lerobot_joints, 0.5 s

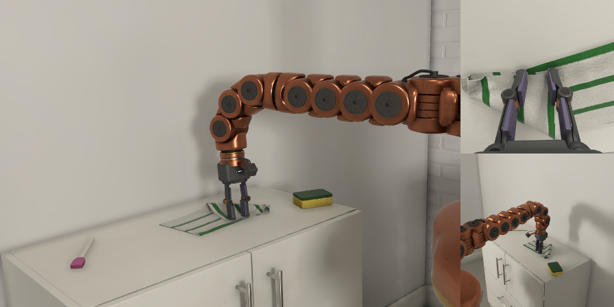R joints -68 29 5 -1 2 33 23, 388 629 19, -8 -6 -99, -57 82 0, 28. Torso joints 592. Camera -960 518 449, 98 9 -20, 8 -100 -5
{"j1.pos": -68.4, "j2.pos": 29.4, "j3.pos": 5.3, "j4.pos": -0.6, "j5.pos": 1.9, "j6.pos": 33.3, "j7.pos": 23.3, "grip.pos": 29, "t1.pos": 591.6}

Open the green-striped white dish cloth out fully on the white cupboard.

{"j1.pos": -68.1, "j2.pos": 29.8, "j3.pos": 5.2, "j4.pos": -1.4, "j5.pos": 2.3, "j6.pos": 34.0, "j7.pos": 23.3, "grip.pos": 19, "t1.pos": 591.3}
